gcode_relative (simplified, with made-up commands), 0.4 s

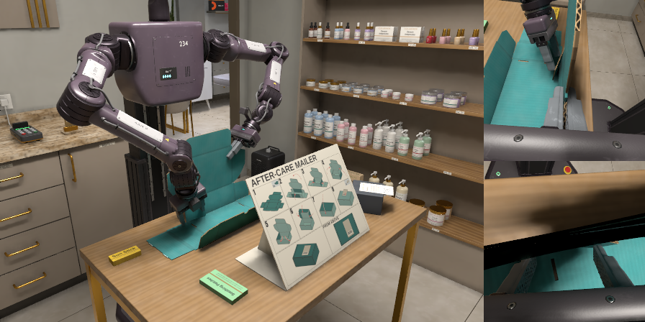R 318 -94 836, -33 34 -88, 12 94 32, 70. L 291 97 990, -1 -81 -59, -100 0 1, 3. Base. Camera 1246 -743 1454, -68 64 -36, 69 73 0

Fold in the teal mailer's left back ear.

T1 G91 G1 X13.6 Y-15.1 Z0.6
T2 G91 G1 X0.0 Y0.0 Z0.0 A0.0 B0.0 C0.0 S0.0
